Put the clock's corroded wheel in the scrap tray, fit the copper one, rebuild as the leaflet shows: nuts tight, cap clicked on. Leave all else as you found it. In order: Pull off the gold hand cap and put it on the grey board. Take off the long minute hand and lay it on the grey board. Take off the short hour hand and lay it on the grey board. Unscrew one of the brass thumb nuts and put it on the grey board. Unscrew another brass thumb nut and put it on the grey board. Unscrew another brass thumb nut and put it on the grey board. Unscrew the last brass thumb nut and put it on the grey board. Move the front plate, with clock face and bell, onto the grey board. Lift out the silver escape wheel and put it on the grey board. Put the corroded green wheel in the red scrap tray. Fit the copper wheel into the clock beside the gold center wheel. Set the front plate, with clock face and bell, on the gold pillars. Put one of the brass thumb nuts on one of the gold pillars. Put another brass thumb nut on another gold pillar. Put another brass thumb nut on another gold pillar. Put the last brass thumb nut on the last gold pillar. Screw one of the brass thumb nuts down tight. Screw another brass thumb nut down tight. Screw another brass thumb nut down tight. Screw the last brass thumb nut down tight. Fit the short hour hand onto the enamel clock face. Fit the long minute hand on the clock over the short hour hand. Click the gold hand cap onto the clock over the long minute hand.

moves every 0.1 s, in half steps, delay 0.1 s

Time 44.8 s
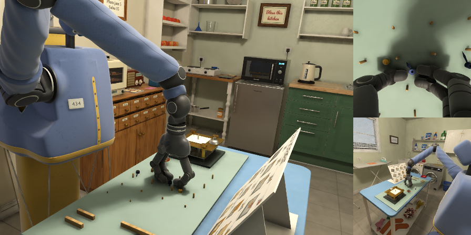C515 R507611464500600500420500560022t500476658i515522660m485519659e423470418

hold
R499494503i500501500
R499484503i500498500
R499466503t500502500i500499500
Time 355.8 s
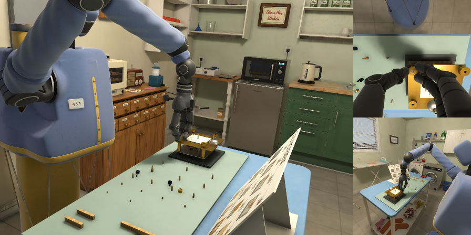C515 R512587520501600500558499581011t500481676i515514677m485515677e444468438

R500500504498594501500t500502500
R500500504500596500500t500499500i500499500m500499500e512524490
R500500504499582498500t500499500i500501500m500501500
R499498503t500498500i500503500m500503500
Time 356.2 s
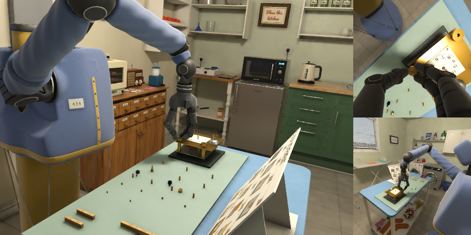C515 R512587520500600500599500515012t500480676i515514677m485515678e447474436

R499496503500492500500t500497500i500505500m500505500
R499494503500448500500t500496500i500505500m500505500
R498494501500418500500i500505500m500504500e490482506
R498496501500406500500i500505500m500504500
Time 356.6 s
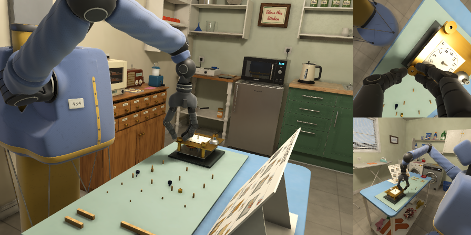C515 R512587520501600500595499530021t500476676i515519677m485520678e446472437

R501496502500404500500m500503500e490480511
R501498502500406500500m500503500
R501498502500406500500i500501501e490478514
R500498500501406502500i500501501
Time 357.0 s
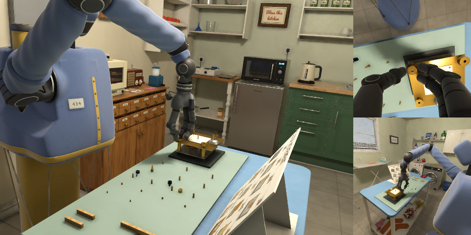C515 R512586520501600500552499585025t500475676i515523677m485523678e444467439

R501498502500402500500e491478515
R501498502500402500500t500499500
R499498503500402500500e492476517
R500498504500402500500
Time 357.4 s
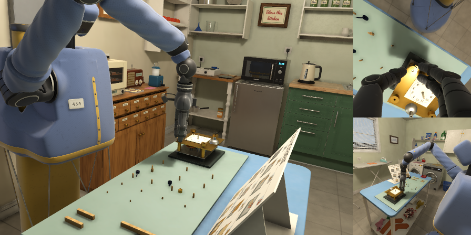C515 R513586519500600500482500598027t500475676i515524678m485524678e442461443

R500498504500402500500e491476520
R500498504500400500500
R501496502500402500500e488476519
R499498503500402500500
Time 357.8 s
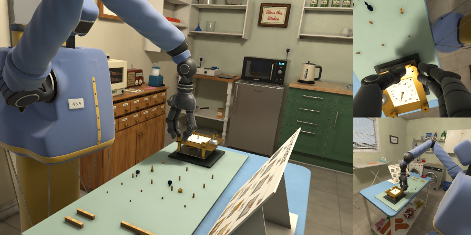C515 R513586520500600500426500567027t500474676i515524678m485524678e440457447

R500498504500402500500e491476523
R500498504503402501500
R499498503501400502500e490476525
R498498504500400500500
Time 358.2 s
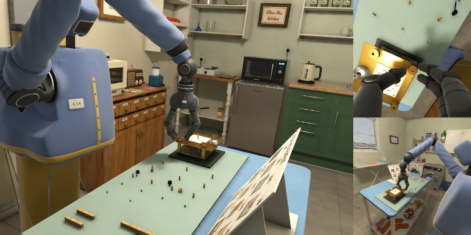C515 R513586520499600501401499490027t500474676i515524678m485524678e437450453

R499498506502402499500e489474528
R499498506502402499500
R499498503500402500500
R498498501500400500500e489476531
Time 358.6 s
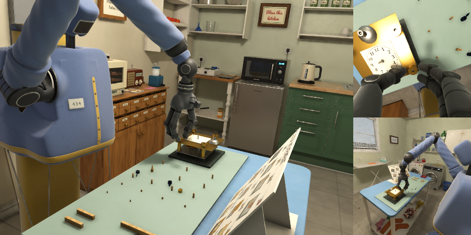C515 R513586520499600500434500425027t500474676i515524678m485524678e435445460

R498498501502402499500
R498498504502402499500e489478531
R498496504500402500500
R497498502500402500500
